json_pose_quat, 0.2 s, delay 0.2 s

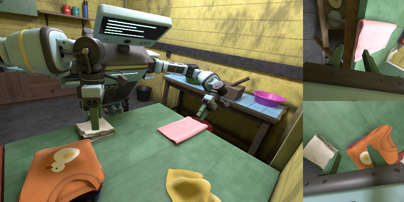R 490 -286 937, 12 0 -99, 87 -48 10, 69. L 543 296 807, 0 -67 -74, -10 -74 67, 49. Base. Camera 888 -439 1203, -66 63 -41, 65 75 12
{"right": {"position": [0.490, -0.286, 0.937], "rotation": [0.027, 0.858, 0.510, 0.051], "gripper": 0.069}, "left": {"position": [0.543, 0.296, 0.807], "rotation": [0.358, 0.933, -0.046, 0.016], "gripper": 0.049}, "base": [0.000, 0.000, 0.000]}

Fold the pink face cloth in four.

{"right": {"position": [0.489, -0.302, 0.941], "rotation": [0.019, 0.865, 0.500, 0.042]}, "left": {"position": [0.546, 0.292, 0.805], "rotation": [0.384, 0.923, -0.008, 0.002]}}
